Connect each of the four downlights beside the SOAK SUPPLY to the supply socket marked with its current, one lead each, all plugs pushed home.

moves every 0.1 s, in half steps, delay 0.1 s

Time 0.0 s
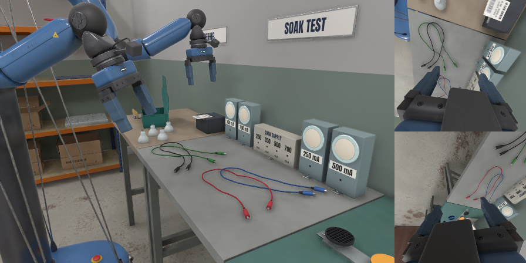C517 R468534400539592498537486592094e369505410 L505527519508600498585494552094e425496517

hold
B502498503
B506495511
B511489523
B517484534
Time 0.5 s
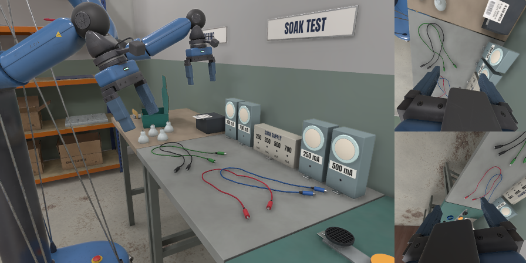C517 R470534401539592499535486593094e371505409 L505527521509600498584494554094e425496517

B522479544
B527476552
B531473559
B534470565
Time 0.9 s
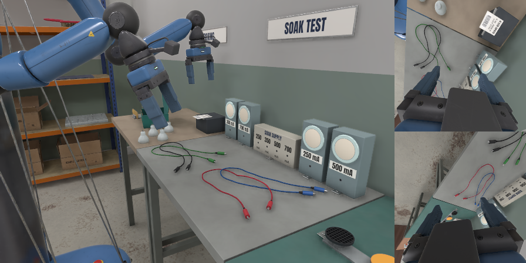C517 R487534406539592505522486597094e386505401 L504527530509600499575494566094e426496516

B535469569
B536468571
B537468571
B536469569
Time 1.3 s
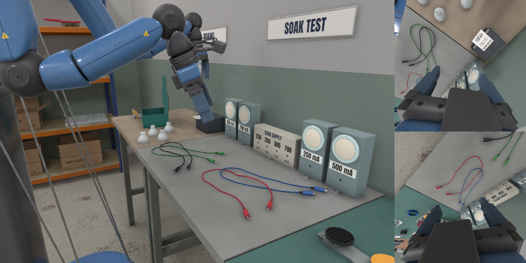C517 R510534420537592513501486599094e412505393 L501527544509600501560494580094e427496514

B534471565
B531473560
B527476554
B522480545
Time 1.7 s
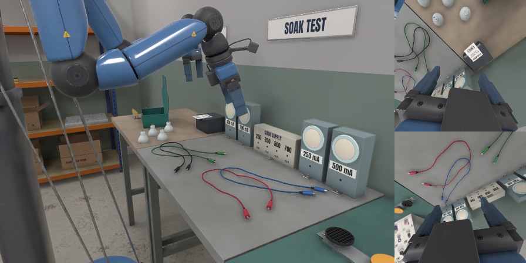C517 R531534438533592520480486597094e444505392 L496527558508600503541494591094e430496512

B517484536
B512488525
L496498500 B507493514
hold
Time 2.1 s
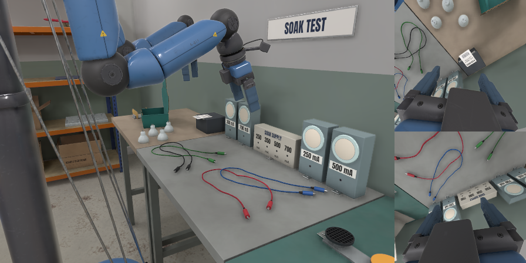C517 R538534446532592523472486595094e454505393 L493527563508600504534494594094e430496512

hold
hold
hold
hold
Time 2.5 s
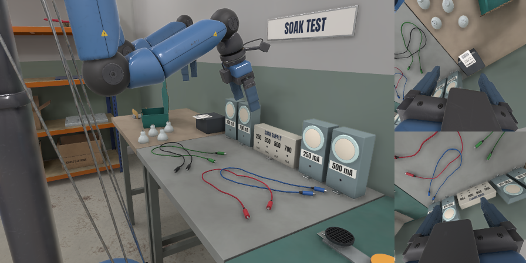C517 R537534446532592523472486595094e454505393 L492527563508600504534494594094e430496512

R502500499
hold
hold
hold
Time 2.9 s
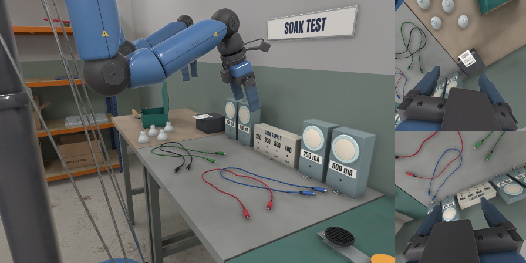C517 R537534446532592523472486595094e454505393 L492527563508600504534494594094e430496512

hold
R504502498501508502460
R509506496504518503460
R513508494506528504460
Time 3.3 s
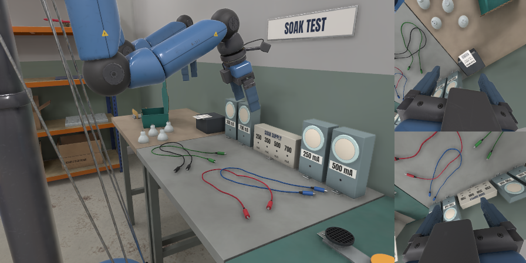C517 R538535446532592522478485596084e455505393 L492527563508600504534494594094e430496512

R514510491507534506460
R515512491508536507465
R515510491508536507500
R516510492507536506500
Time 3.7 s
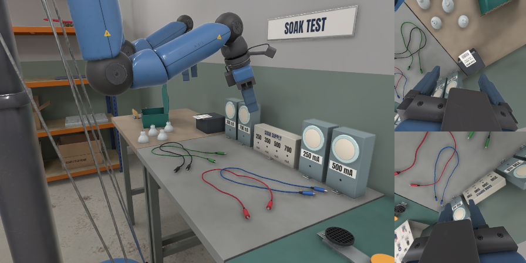C517 R541537444533593519505479598035e456505394 L492527563508600504534494594094e430496512

R516510492508536503500
R514510493508536503500
R514512491509536505500
R515512491509536505500
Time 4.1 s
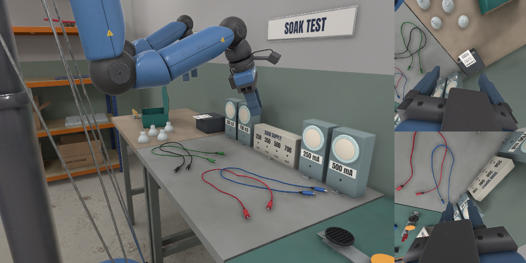C517 R544539443535592515529474592035e457505394 L492527563508600504534494594094e430496512

R515510491508536503500
R516508492508536503500
R516510492508536503500
R516512492508536503500
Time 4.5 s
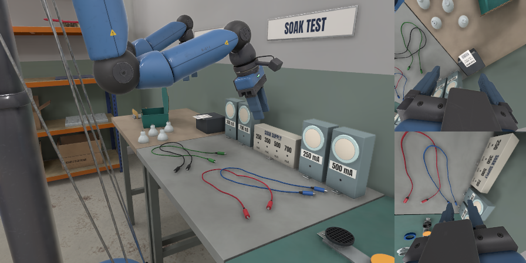C517 R548542441536593511556469576035e459505395 L492527563508600504534494594094e430496512

R514512491508536503500
R514510491510536502500
R515510491510536502500
R516510492509536500500
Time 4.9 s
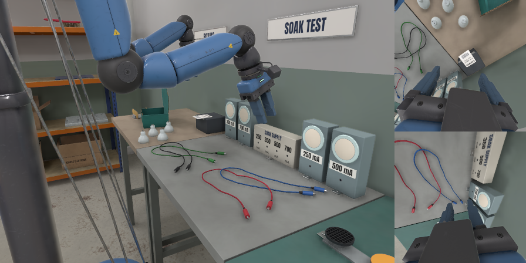C517 R552545439537593507576466556035e461504396 L492527563508600504534494594094e430496512

R516510492509536500500
R514510493509536500500
R515510491509536500500
R515510491509536500500
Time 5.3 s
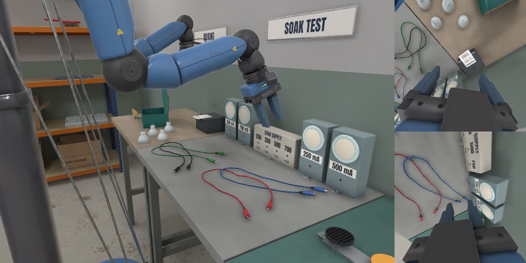C517 R555547437538592503588463530035e463504397 L492527563508600504534494594094e430496512

R516510492511536499500
R514510493510536498500
R514510491510536498500
R515512491511536499500
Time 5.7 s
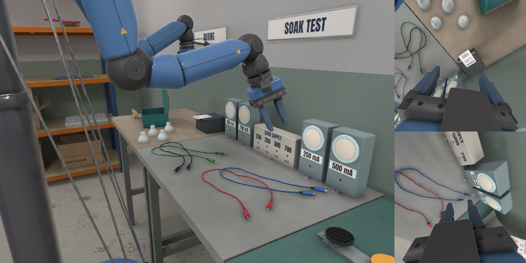C517 R558549435539592500592461506035e465504398 L492527563508600504534494594094e430496512

R515512491511536499500
R516510492510536498500
R516510492509536496500
R514510491510536498500
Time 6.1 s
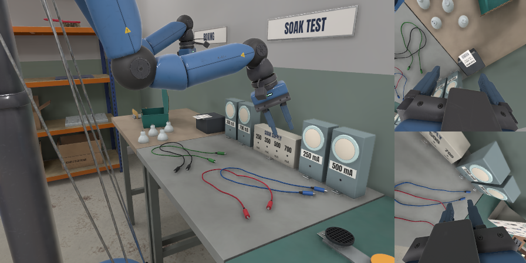C517 R563552433540591496588460473035e468503399 L492527563508600504534494594094e430496512

R514510491510536498500
R516508492511536495500
R516510492511534495500
R514510491511534495500
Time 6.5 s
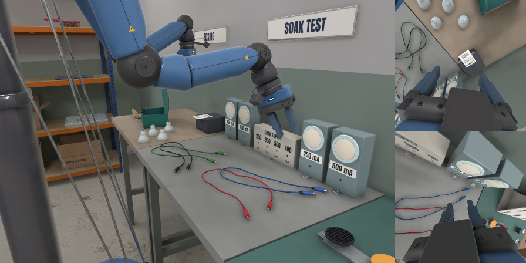C517 R566555431541591492576461448035e470502400 L492527563508600504534494594094e430496512

R514510491511536495500
R516510492511536495500
R516510492511534495500
R515510491511534495500
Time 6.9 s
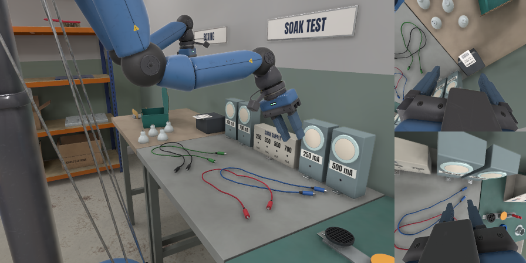C517 R569557430542590488557464426035e473502401 L492527563508600504534494594094e430496512

R515510491513536494500
R516510492512536492500
R514510493510534493500
R514510491510534493500
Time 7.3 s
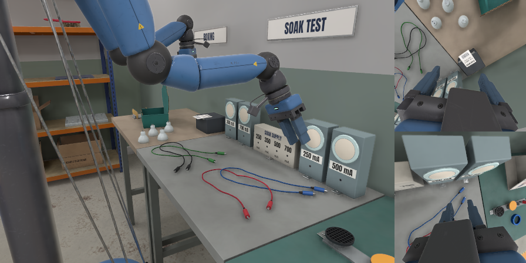C517 R573559428543589484533468411035e476501402 L492527563508600504534494594094e430496512

R514510491512534492500
R516510492512534492500
R516510492512536492500
R514510491512536492500
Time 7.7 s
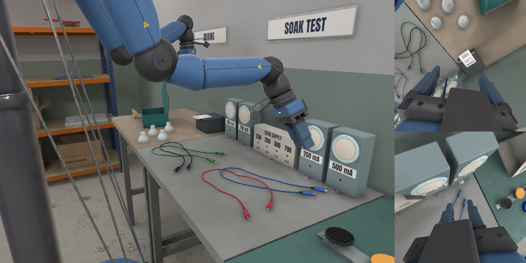C517 R576562426543588480506475403035e479499404 L492527563508600504534494594094e430496512

R516510492513534490500
R516510492513534490500
R514510491511534490500
R514510491511534490500
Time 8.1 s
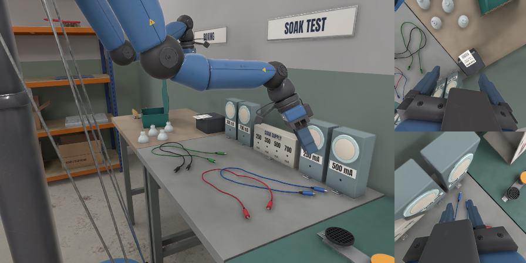C517 R579564424544587477482484403035e481498405 L492527563508600504534494594094e430496512

R514510491513534490500
R516510492513532490500
R514508493511530490500
R510506493509524491500
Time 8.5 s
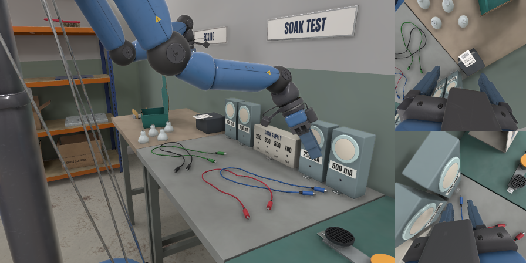C517 R583567423544586473455496411035e486496406 L492527563508600504534494594094e430496512

R509504496507518492500
hold
hold
R497500499
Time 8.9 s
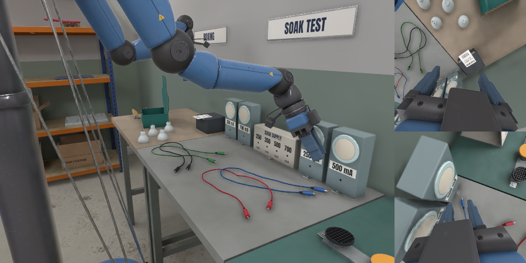C517 R584567422545585473448500415035e487495407 L492527563508600504534494594094e430496512

hold
L500500500
R500510500e503508501 L500510500e500510500
R500526500500502500500e503526501 L500526500e500526500
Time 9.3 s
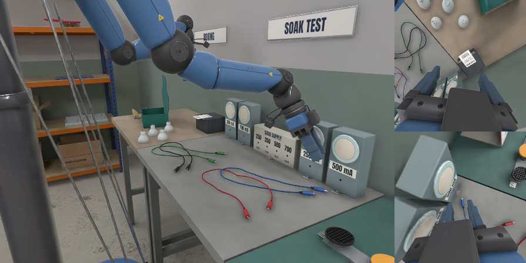C517 R584568422545585473448500415035e487495407 L492527563508600504534494594094e430496512

R500540500e503538501 L500540500e500540500
R500548500e503542501 L500548500e499544498
R500550500e503540501 L500550500e497544499
R500542500e500540500 L499544498e499542498
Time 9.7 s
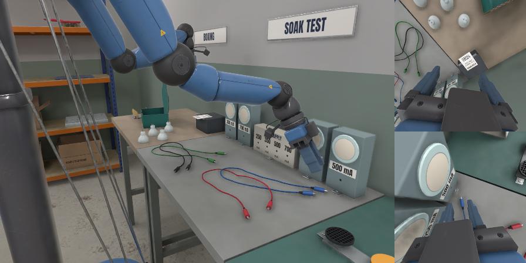C517 R584579422545585472447500415035e488505407 L492538563508600504534494594094e430506511

R500528500e497542499 L499528498e503538501
R500512500e496528497 L497512499e504524503
hold
L500498500
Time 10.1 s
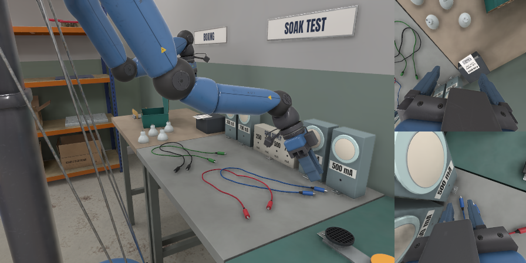C517 R584582422545585472447500415035e487511407 L492542563508600504534494594094e430511512

L500500500
hold
R499504498500500500490 L500500500500500500460
R501516497501498502500 L500500500500500500460
R503530496502498504500 L500500500500500500460
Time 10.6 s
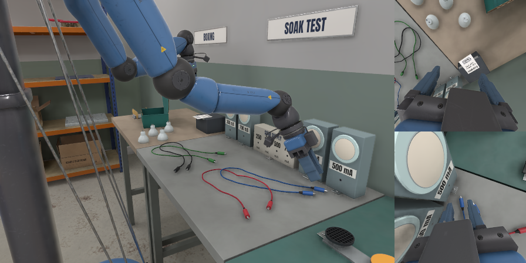C517 R584583422545585472447500415035e487510407 L492542563508600504534494594094e430511512

R505534496503500505500
R505532496
R503526496 L500500500500500500460
R503516496 L500498500500500500466
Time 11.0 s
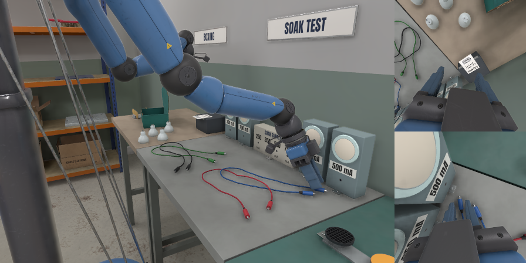C517 R585590421543586473448499415025e493507408 L492542563508600504534494594061e430511512

R501508497
hold
hold
R499506498
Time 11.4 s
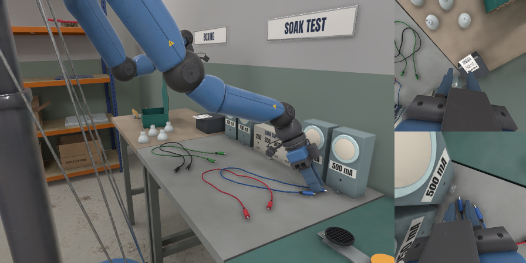C517 R585591421543586474448500415025e493507408 L492542563508600504534494594034e430511512

hold
hold
hold
R499506498501500502475
hold
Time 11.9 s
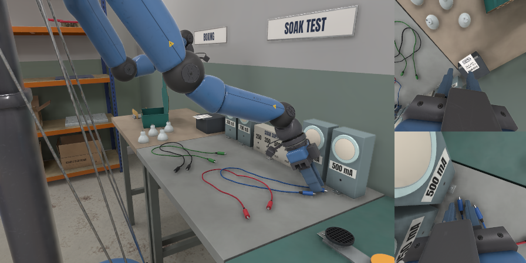C517 R585591421543586474448500415025e493507408 L492542563508600504534494594034e431511512

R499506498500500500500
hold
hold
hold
